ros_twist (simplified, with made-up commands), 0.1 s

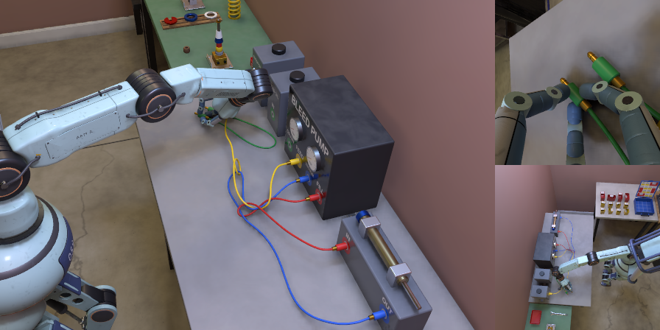R 464 417 868, -58 41 -70, 57 -41 -71, 14, tips 0 -18 147, 14 3 147, -12 3 146. Base. Camera 363 -894 1931, 13 70 -70, 99 -17 1

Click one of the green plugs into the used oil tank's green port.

twist: {linear: {x: 0.000, y: 0.000, z: 0.000}, angular: {x: 0.00, y: 0.00, z: 0.00}}
gripper: {position: 0.000}
thumb: {thumb_x: 0.000, thumb_y: 0.000, thumb_z: 0.000}
index: {index_x: 0.000, index_y: 0.000, index_z: 0.000}
middle: {middle_x: 0.000, middle_y: 0.000, middle_z: 0.000}
cmd_vel: {linear: {x: 0.000, y: 0.000}, angular: {z: 0.00}}
